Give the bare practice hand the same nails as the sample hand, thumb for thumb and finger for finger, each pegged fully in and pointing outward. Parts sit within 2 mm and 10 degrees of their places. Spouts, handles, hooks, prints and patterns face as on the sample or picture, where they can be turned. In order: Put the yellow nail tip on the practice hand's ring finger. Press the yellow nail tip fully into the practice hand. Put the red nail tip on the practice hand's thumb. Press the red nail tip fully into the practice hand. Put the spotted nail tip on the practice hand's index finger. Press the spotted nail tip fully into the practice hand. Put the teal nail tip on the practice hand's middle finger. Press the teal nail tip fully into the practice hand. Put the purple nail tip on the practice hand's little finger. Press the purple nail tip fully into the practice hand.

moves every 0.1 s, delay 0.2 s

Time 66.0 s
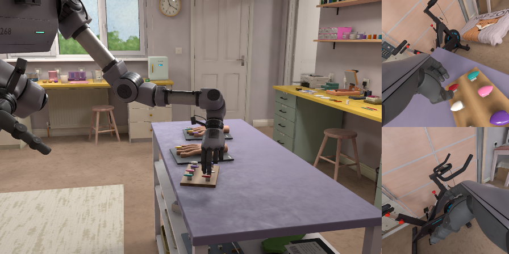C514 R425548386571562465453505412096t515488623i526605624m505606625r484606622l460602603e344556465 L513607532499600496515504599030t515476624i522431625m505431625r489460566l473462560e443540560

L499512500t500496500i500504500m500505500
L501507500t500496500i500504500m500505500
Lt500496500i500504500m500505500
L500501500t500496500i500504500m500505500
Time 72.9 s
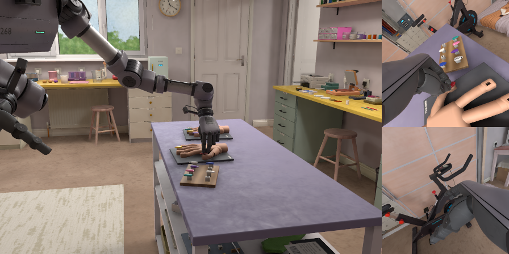C514 R426548386571562465453505412096t515488623i526605624m505606625r484606622l460602603e344556465 L512609589498600499479500598000t515459625i521448626m505451624r489460566l473463559e439532594

L493516503500500503500t500497499i500503499m500499501
Lt502484493i499509496m500505497r500500497l500500498
Lt504470484i499517492m500512493r500500497l500500498
Lt506462477i498521489m500516490l500500498
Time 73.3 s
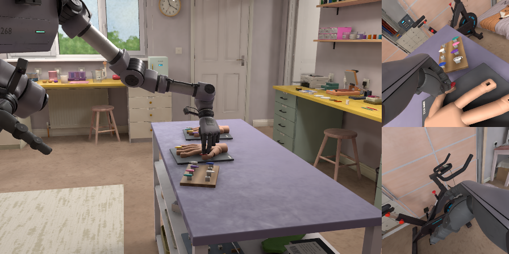C514 R426548386571562465453505412096t515488623i526605624m505606625r484606622l460602603e343555465 L512609589495600497479502598000t515458624i521449625m505453623r489460562l473463556e442530592

Lt506464478m500515490r500500497l500500498
L492514503t506466479m500513491l500499498
L495506502t504477488i499512494m500505496r500499500l500499500
L498497502503500500500t501501498i501494500m500488501r500500504l500500504
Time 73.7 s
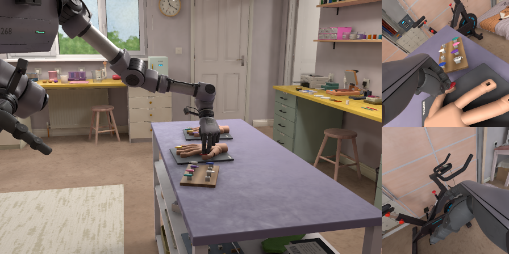C514 R426548386571562465453505412096t515488623i526605624m505606625r484606622l460602603e344556465 L512609589496600497479502598000t515456622i521449625m505455622r489460559l473462553e442530592

L497491499503502494500t500518502i501485501m500483502r500501506l500501505
L496487493504505487500t500521502i502483500m500479502r500501506l500500505
L489489485504508483500m500485502
L485490477503511481500l500500501
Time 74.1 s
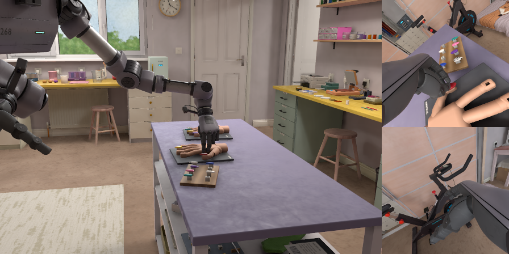C514 R425548386571562465453505412096t515488623i526605624m505606625r484606622l460602603e344556465 L512606588504600502482499598015t515468624i522437626m505439624r489460565l473463558e433534598

L484493473502512484500
L486497473502512489500
L487501473500512497500
L488504475499511504500
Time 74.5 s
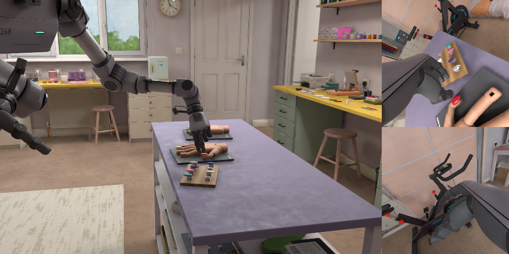C514 R425548386571562465453505412096t515488623i526605624m505606625r484606622l460602603e344556465 L507603578527596504498496600030t515476624i523430625m505431625r489460566l473463559e418537605

L492506480498509511500
L495507485498508516500
L499506490498506517500
L501504494498503515500
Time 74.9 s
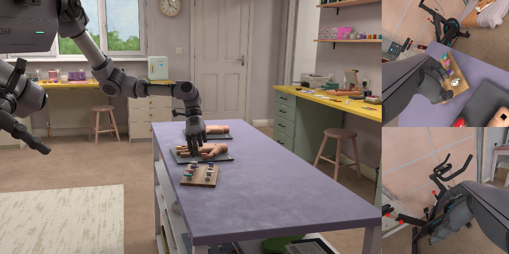C514 R425548386571562465452505412096t515488623i526605624m505606625r484606622l460602603e344556465 L502605569514599499512500599031t515476624i523430625m505431625r489460566l473463559e424540596

L500502498499501510500
hold
hold
hold
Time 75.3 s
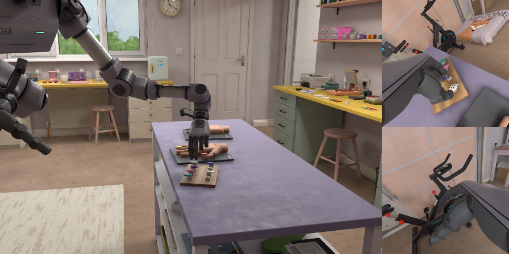C514 R425548386571562465453505412096t515488623i526605624m505606625r484606622l460602603e344556465 L502606567499600496515504599031t515476624i523430625m505431625r489460566l473463559e432540589

L499508500t500499500i500502500m500501500
L499515500501501499500t500496500i500505500m500504500
L499516499
L500512499t500496500i500505500m500504500
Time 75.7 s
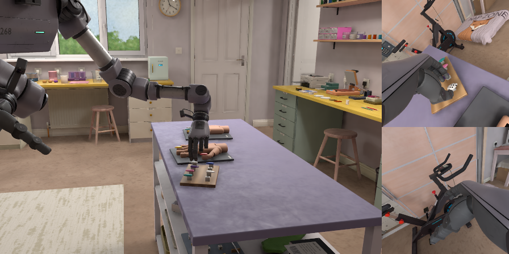C514 R425548386571562465453505412096t515488623i526605624m505606625r484606622l460602603e344556465 L501609567500600497515503599028t515475624i522432625m505432625r489460566l473463559e432540587

L500508500t500497500i500505500m500504500
L500504500t500497500i500505500m500504500
Lt500497500i500505500m500504500
Lt500497500i499505500m500504500
